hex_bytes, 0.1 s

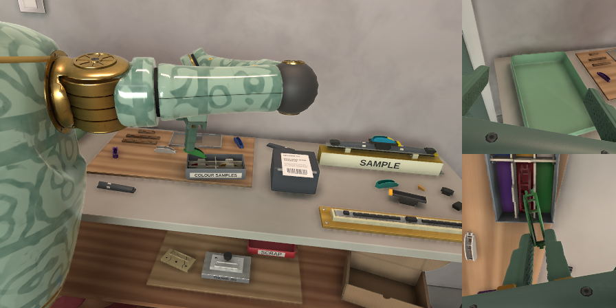R -92 416 790, -11 99 1, 30 5 -95, 15. L -791 188 740, 42 41 81, 87 6 -49, 110. Base. Camera 522, 2 49 87, 100 -4 0

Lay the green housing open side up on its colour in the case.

83880E8327F58058BCE4C800800800800800800000800800800
